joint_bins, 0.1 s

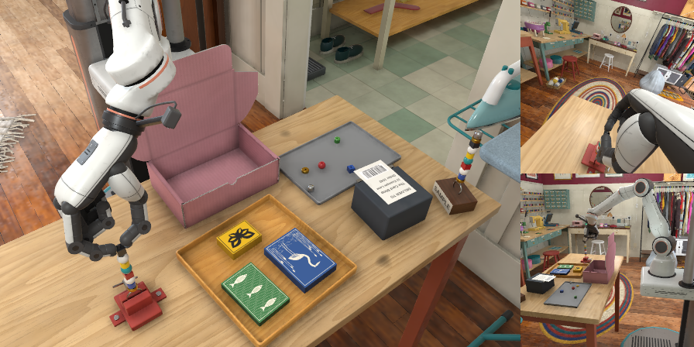R joints 21 18 101 -59 45 97, 659 -325 170, 35 0 -94, -1 -100 0, 0, tips 24 49 155, 26 78 157, 9 63 93, -14 59 83, -31 58 75. Torso joints 480. Base. Camera 1176 -416 782, -59 42 -68, 58 81 0

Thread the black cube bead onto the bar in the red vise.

128 128 128 128 128 128 0 128 128 128 128 128 128 128 128 128 128 128 128 128 128 128 128 128 128 128
